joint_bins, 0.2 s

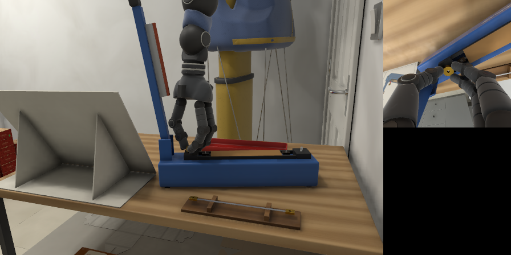R joints 24 107 -79 91 -36 7 88, 252 -1004 108, -2 -13 -99, 100 -8 -1, 15, tips 0 -19 176, 15 18 177, -15 18 177. Torso joints 909. Base. Camera 693 -1597 356, -57 78 -27, 81 58 -4

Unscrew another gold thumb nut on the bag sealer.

128 128 128 128 128 128 128 33 128 126 128 128 130 128 128 130 128 128 128 128 128
